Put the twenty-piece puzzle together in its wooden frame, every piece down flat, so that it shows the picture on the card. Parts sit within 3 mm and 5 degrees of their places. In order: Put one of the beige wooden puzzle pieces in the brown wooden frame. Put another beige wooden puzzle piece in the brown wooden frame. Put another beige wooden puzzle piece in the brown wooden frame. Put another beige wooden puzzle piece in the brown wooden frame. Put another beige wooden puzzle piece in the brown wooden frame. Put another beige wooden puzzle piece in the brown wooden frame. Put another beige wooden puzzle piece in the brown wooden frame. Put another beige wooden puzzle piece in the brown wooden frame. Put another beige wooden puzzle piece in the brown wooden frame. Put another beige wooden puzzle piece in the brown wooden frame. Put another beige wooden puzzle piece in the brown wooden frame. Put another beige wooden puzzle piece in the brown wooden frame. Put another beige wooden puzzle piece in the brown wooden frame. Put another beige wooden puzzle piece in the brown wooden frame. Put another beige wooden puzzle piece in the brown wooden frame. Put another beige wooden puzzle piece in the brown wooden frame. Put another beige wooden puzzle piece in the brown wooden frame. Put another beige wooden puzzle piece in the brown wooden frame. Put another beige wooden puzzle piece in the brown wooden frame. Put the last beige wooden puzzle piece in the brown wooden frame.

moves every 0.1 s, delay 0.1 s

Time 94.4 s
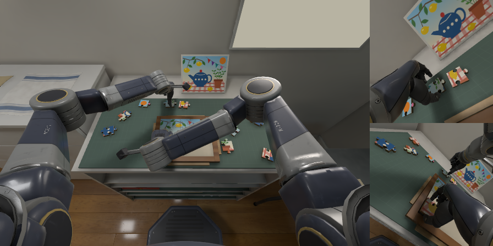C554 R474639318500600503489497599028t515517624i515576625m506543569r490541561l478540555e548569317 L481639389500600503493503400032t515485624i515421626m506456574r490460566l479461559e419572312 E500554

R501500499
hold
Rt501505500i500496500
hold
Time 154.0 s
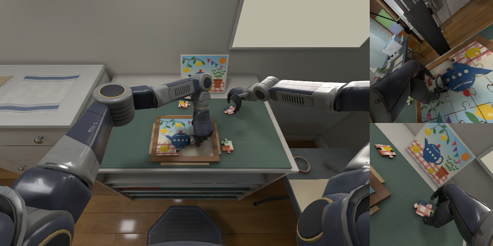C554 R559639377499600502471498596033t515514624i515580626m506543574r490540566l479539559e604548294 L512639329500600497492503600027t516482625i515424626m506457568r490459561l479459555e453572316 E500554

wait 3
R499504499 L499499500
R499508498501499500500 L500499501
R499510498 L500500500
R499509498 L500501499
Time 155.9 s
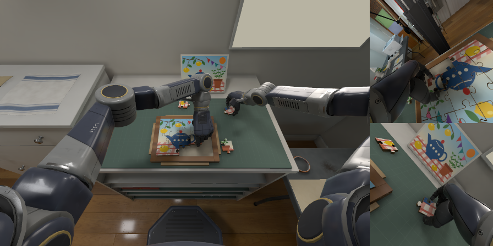C554 R559645377499600503470497595033t515514624i515580626m506543574r490540566l479539559e604552295 L512640330500600497492503600027t515482624i515425625m506457568r490459561l479459555e454573316 E500554

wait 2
L499499498500499500500
L499499498500498500500
L498500499500498500500
L498500499
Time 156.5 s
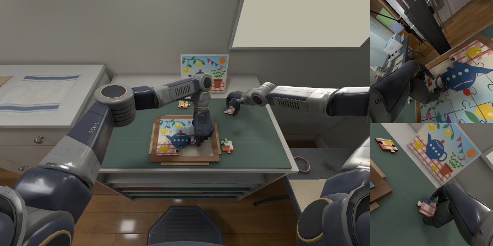C554 R559645377499600503470497595033t515514624i515580626m506543574r490540566l479539559e604552295 L512640330500600497490503599027t515482624i515425625m506457568r490459561l479459555e453573316 E500554

hold
hold
Lt502495500
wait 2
Rt500505500i500495500 Lt500498500i500503500
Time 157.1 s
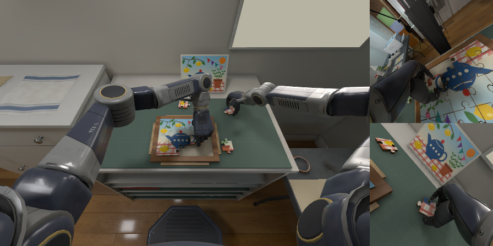C554 R559645377499600503470497595033t515514624i515580626m506543574r490540566l479539559e604552295 L512640330500600497489503599027t515482624i515425625m506457568r490459561l479459555e453573316 E500554

Lt499500500i500499500
Ri500494500 Lt499502500i500498500
Rt500501500i500497500 Lt499503500i500497500
Rt500504499i500495499m500500498r500500498l500500499
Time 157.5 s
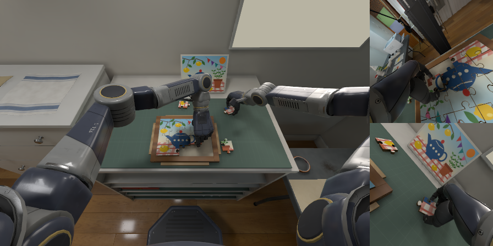C554 R559645377499600503470497595029t515517625i515577626m506543574r490540566l479539559e604552295 L512640330500600497490503599028t515483625i515423625m506457568r490459561l479459555e453573316 E500554

Rm500500497r500500497l500500498 Li500499500
Rt501506499i501495499m500500497l501500497 Lt500502500
Rm500500497r500501498
Rm500500497r500501498l500501498
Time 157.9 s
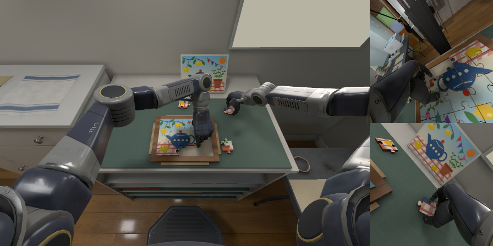C554 R559645377499600503470497595028t515516624i515576625m506543572r490540563l478539558e604552295 L512640330500600497489503599031t515484625i515421625m506457568r490459561l479459555e453573316 E500554

Rt500505500 Lt500502500
hold
Lt500502499
hold
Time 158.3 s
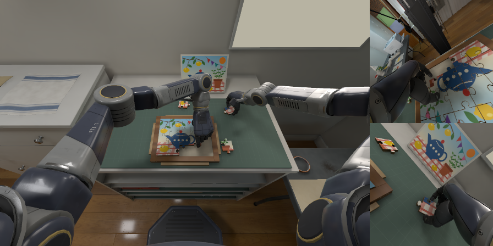C554 R559645377499600503470497595028t515517624i515576625m507543569r490541561l478540555e604552295 L512640330500600497489503599032t515486625i515421625m506457568r490459561l479459555e453573316 E500554

R499495498 L499498499
R499489498 L499494499t500499500m500500503r500500502l500500502
R497483497e499490500 L497491499500499500500t500499501m500500504r500501503l500502503
R495480495e498483499 L494489501500496500500m500500505r500501504
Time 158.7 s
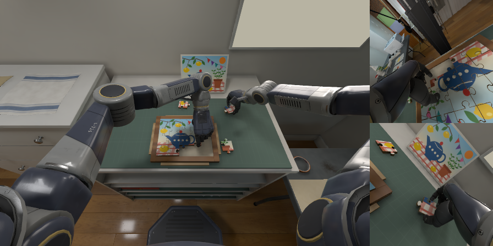C554 R559643377499600503470497595028t515517625i515576625m507543568r490541561l478540555e604551295 L512639330500600497489503599033t515487624i515421625m506457569r490459561l479459555e453572316 E500554

R489482489500501500500e500486497 L487490506501490500500r500500502l500501503
R481486481500503500500e502493496 L479492511500484499500r500500502
R473490473499505500500e502496497 L469494517500476499500m500500501e459498499
R464494465499506500500e501502500 L459497523500468500500e449499494
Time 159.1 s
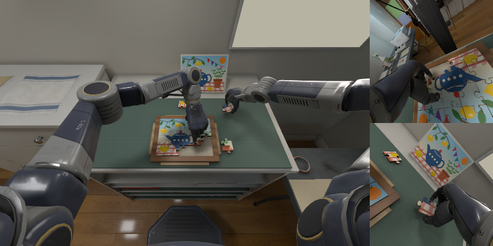C554 R553635371499600503473497596028t515517625i515576625m507543568r490541561l478540555e604544293 L505635334501600497470503595032t515486625i515421625m506457574r490460565l478461559e444571317 E500554

R459497460500507499500e499510504 L452498527500464500500r500500501e444502488
R458498458500507500500e496516508 L450499528500462499500e445503484
R457499458500507500500e490517513 L450499529500461500500e450503480
R458500458500507500500e482517519 L451499529500461500500e455502477
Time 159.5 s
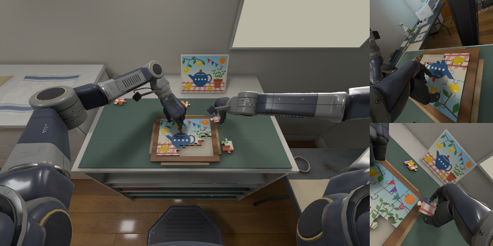C554 R536634353499600503483497599028t515517625i516576625m507543568r490541561l478540555e605548294 L485634347502600498423503564032t515486625i515421625m506457574r490460566l478461559e420571312 E500554

R458500458500507500500e475517523 L451500529500461500500e460503475
R458500458500507500500e468518527 L451500529500461500500e465502475
R459501459499507500500e461519527 L451500529501461500500e469499476
R462502462499506499500e457519525 L450500529501461500500e474496479
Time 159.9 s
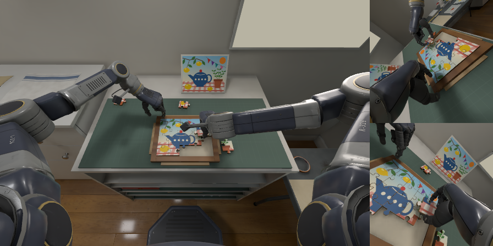C554 R517634335499600503494497600028t515517625i516576625m507543568r490541561l478540555e595556303 L463634361503600499400503508032t515486625i515421625m506457574r490460566l478461559e401572302 E500554

R468504467500505499500e459518521 L451499528500461500500
R475505473500505500500e463515515 L452499529500461501500
R481506479500504500500 L453499529501461501500
R487506485500502500500 L453498529501460501500
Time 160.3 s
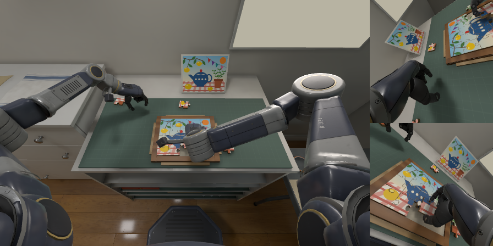C554 R504635323500600503501497600028t515517625i516576625m507543568r490541561l478540555e577563313 L443634373503600500410503456032t515486625i515421625m506457574r490460566l478461559e391569293 E500554

R492506490500501500500 L454500528500462500500e496489497
R496505494 L457501526501465500500e500486503
R499503497 L463503523501469501500
R500502498 L471504519500475501500
